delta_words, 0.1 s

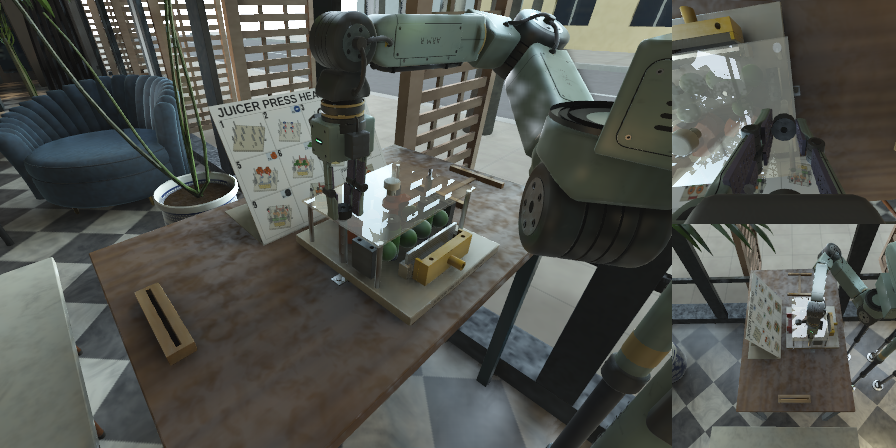R 9 279 491, 0 100 0, -83 0 -55, 29. Base. Camera 422, -1 54 84, 100 1 0

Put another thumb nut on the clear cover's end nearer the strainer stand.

R left 1 down 1 away 1 cw 26 close 9 B500500500
